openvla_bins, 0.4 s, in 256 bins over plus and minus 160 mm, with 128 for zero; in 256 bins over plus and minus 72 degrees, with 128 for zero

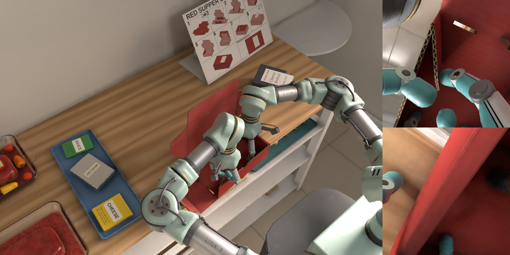R 190 63 1282, -1 64 77, -74 51 -43, 100, tips 0 -58 147, 50 29 146, -50 29 147. L 103 150 1160, 2 62 78, -99 9 -5, 10, tips 0 0 147, 17 -9 108, -17 -9 109. Base. Camera 1058, -1 -63 -78

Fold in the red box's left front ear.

128 128 128 128 128 128 184 128 128 128 129 128 129 128 127 128 112 114 97 129 116 109 18 128 128 128 128 128 128 128 128 128 128 128 128
